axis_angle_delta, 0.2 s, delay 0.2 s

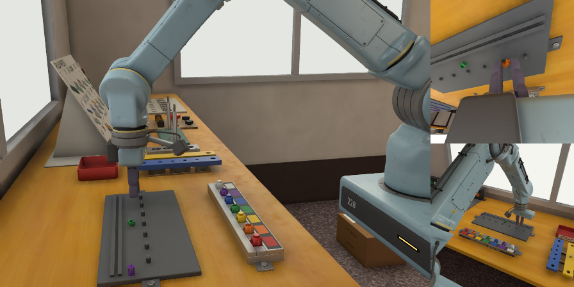R 618 -79 43, 0 0 -100, -12 -99 0, 14. Base. Camera 626 693 321, -20 -95 -24, -98 21 -1

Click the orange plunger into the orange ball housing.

position: -4.2 7.0 0.0; rotation: 0.00 0.02 -1.00 14.6; gripper: 0.0
base: 0.0 0.0 0.0
